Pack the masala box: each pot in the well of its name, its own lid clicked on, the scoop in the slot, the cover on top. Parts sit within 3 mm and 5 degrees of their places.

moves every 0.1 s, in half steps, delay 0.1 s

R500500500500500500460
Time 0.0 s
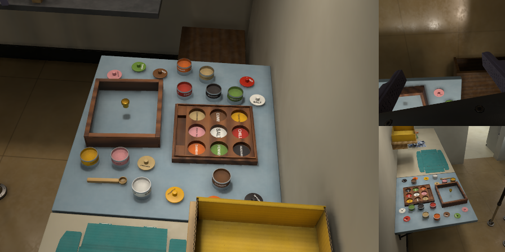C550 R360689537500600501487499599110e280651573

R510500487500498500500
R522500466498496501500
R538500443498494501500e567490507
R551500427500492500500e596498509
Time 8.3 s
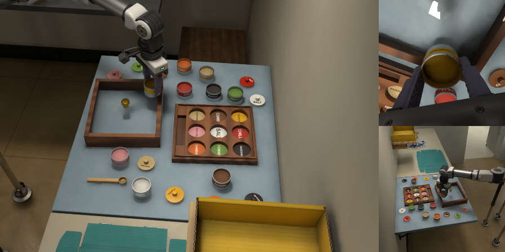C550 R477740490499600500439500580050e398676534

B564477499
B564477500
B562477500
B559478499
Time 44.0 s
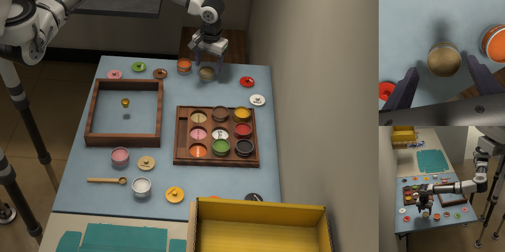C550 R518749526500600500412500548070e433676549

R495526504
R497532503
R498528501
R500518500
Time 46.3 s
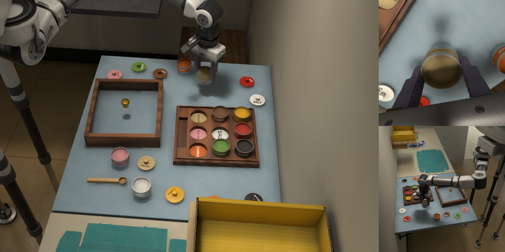C550 R515741506500600500422500562051e435670547

R485500393498524501500
R486502395500524500500
R488504409500522500500
R491508432498516501500
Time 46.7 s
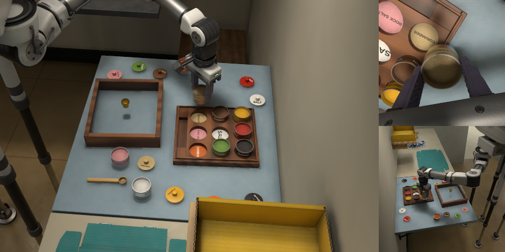C550 R512741483500600500434500575051e443669542

R495508459498510501500
hold
hold
hold
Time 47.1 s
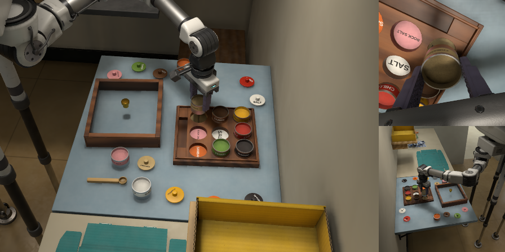C550 R511742476500600500439500579051e447670538

R503516501
R503532501
R503542501
R500544500
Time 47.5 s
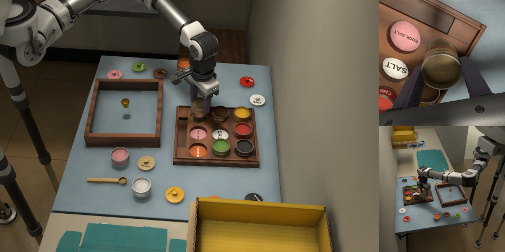C550 R512747476500600500439500579051e448672538

R500538500
R500530500
R500516500
hold
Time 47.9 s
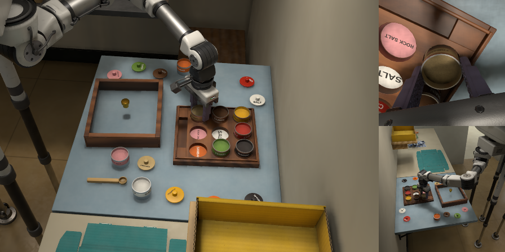C550 R512754476500600500439500579051e449676538

hold
R500504500500500500519
hold
hold
hold
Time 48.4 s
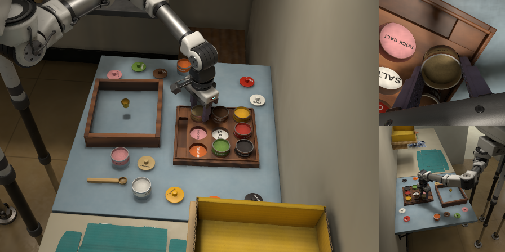C550 R512754476500600501439499579051e449676538

hold
hold
R499490503
R499464503
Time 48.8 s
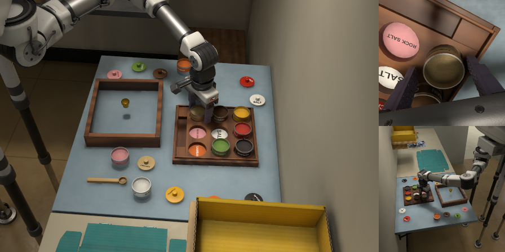C550 R512754476500600501439499580070e449676538

R496448520
R487454554
R481472585
R479488599
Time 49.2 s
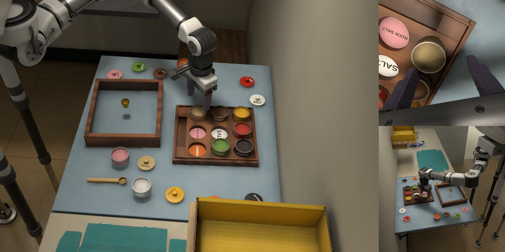C550 R510745484500600500439500579070e444672541

R477498605
R476500607
R476502607500500500500
R478502606
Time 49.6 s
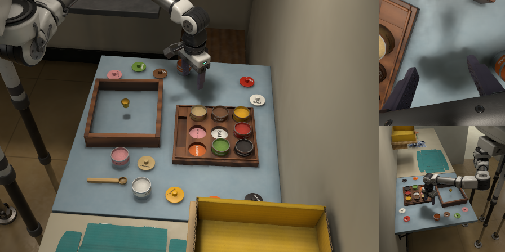C550 R505744507500600500439500579070e430671550

R477506605
R476512603
R480518588
R488522560
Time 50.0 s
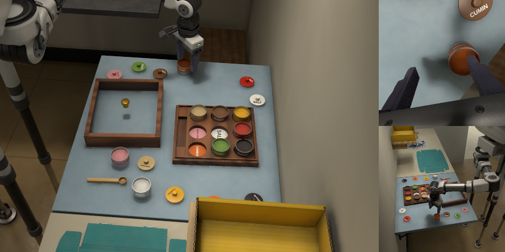C550 R500746529500600500439500579070e416672556

R492520532
R499512512
hold
hold
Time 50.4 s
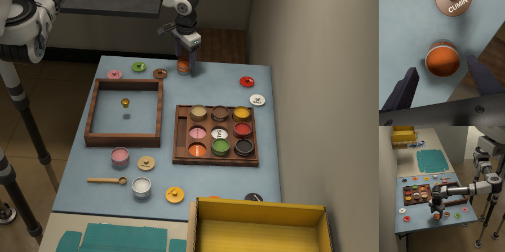C550 R498750535500600500439500580070e412674557

hold
R497512499
R494526501
R496532502
R498530501
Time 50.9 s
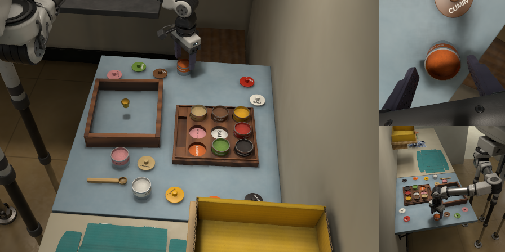C550 R498752535500600500439500579070e412675557

R500518500
hold
R500500500
hold
R500500500499500498471
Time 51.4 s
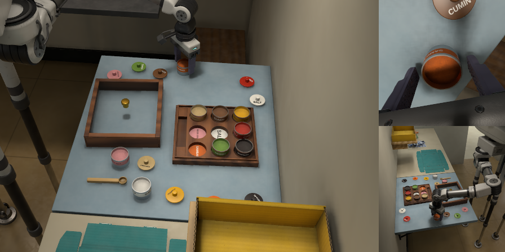C550 R498756535500600500439500579070e413677558

hold
R500500500500500500500
hold
hold
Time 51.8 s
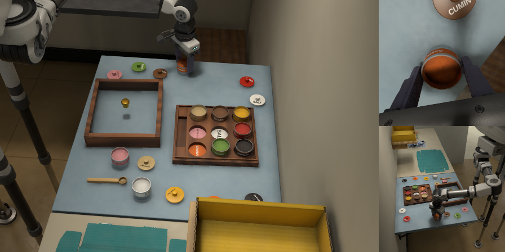C550 R498756535500600500439500579051e412677558

hold
R500496500
R502476495
R503454483
R505442456
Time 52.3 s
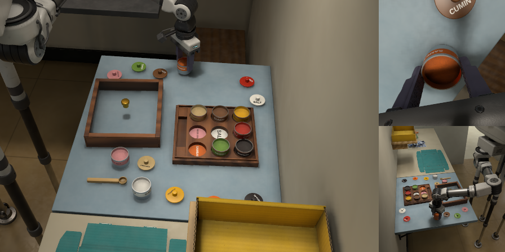C550 R498753535500600500439500579051e412676558

R508444431
R513456411
R515472401
R515486397
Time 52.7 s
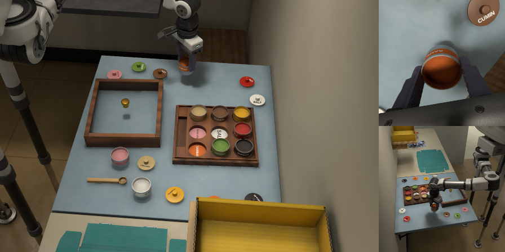C550 R500742519500600500439500579051e417670555

R515494397
R515498397
R515500397
R515500397
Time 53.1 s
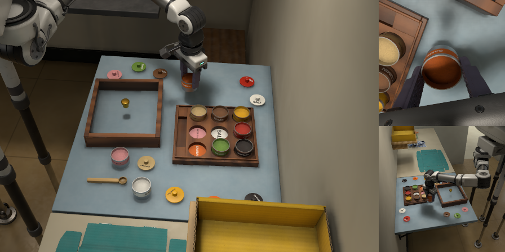C550 R503741496500600500439500579051e429668550

R515500397
R515500397
R515500397
R515500397
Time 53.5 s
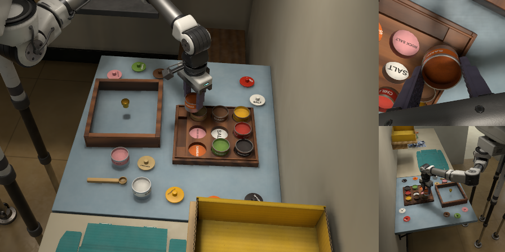C550 R507741474500600500439500579051e444668540

R515500397500500500500
R514502399
R514504404
R512506424
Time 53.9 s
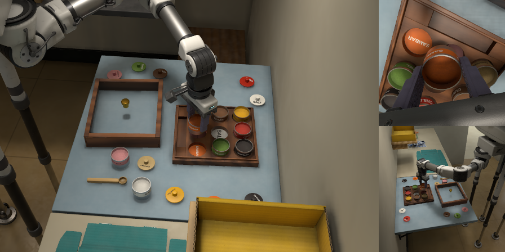C550 R510742451500600500439500579051e458668527

R508506448
R502504475
hold
R500500500
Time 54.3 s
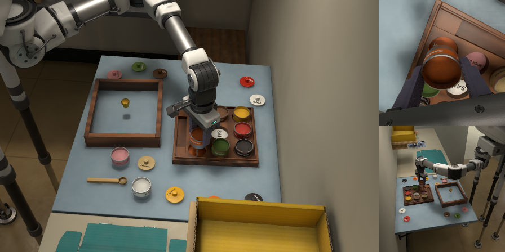C550 R511743442500600500439500579051e465670518

hold
R500502500
R499514503
R495528504
R496538502
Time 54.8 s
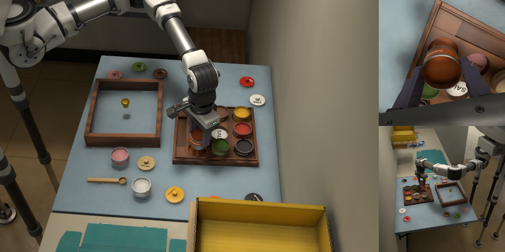C550 R511745442501600500439500579051e465670518

R498542501
R500538500
R500530500
R500516500
